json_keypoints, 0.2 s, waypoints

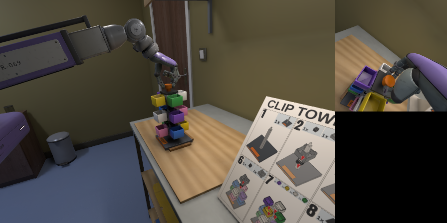R 699 16 269, -1 2 -100, 100 -5 -1, 24, tips 15 27 122, 24 67 122, 6 67 123, -8 29 69, -16 30 60. Base. Camera 451 -603 395, 33 88 -34, 92 -39 -10
{"arm": {"points": [700.9, 14.3, 389.0, 677.3, 17.4, 269.3, 721.6, 15.3, 268.7], "thumb": [15.2, 27.2, 121.8], "index": [23.8, 66.8, 122.4], "middle": [5.7, 66.5, 122.8], "ring": [-8.1, 28.7, 69.2], "little": [-16.0, 30.1, 59.6]}, "base": [0.0, 0.0, 0.000]}

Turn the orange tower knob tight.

{"arm": {"points": [700.4, 15.3, 388.4, 688.1, 25.0, 268.5, 712.1, 7.4, 268.3], "thumb": [15.6, 40.0, 117.5], "index": [23.0, 63.7, 121.8], "middle": [5.8, 57.4, 119.8], "ring": [-8.1, 28.4, 65.7], "little": [-16.0, 29.8, 58.6]}, "base": [-0.1, -0.2, 0.000]}
